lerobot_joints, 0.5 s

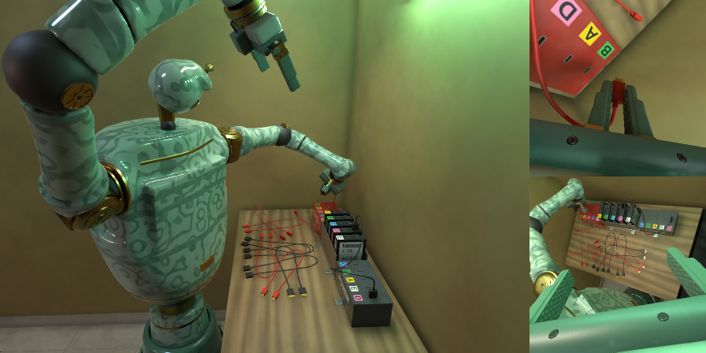R joints 149 23 -86 80 -65 94 -8, 366 21 690, 11 62 -78, 80 -52 -29, 110. L joints 82 85 -101 80 102 -116 107, 270 698 162, -49 45 -74, -75 21 63, 15. Torso joints 334. Base. Camera 645 -542 700, -46 82 -34, 88 48 -2
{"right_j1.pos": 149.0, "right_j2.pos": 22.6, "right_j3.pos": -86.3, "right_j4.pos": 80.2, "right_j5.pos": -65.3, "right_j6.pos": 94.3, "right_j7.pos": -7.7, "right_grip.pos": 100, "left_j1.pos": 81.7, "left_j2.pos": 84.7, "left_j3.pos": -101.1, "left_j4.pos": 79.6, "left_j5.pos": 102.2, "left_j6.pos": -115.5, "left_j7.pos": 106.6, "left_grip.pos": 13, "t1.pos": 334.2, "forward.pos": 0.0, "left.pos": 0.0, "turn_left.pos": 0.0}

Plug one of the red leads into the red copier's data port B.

{"right_j1.pos": 149.0, "right_j2.pos": 22.6, "right_j3.pos": -86.3, "right_j4.pos": 80.2, "right_j5.pos": -65.3, "right_j6.pos": 94.3, "right_j7.pos": -7.7, "right_grip.pos": 100, "left_j1.pos": 82.0, "left_j2.pos": 91.3, "left_j3.pos": -99.1, "left_j4.pos": 85.3, "left_j5.pos": 98.6, "left_j6.pos": -107.7, "left_j7.pos": 122.1, "left_grip.pos": 0, "t1.pos": 334.2, "forward.pos": 0.0, "left.pos": 0.0, "turn_left.pos": 0.0}
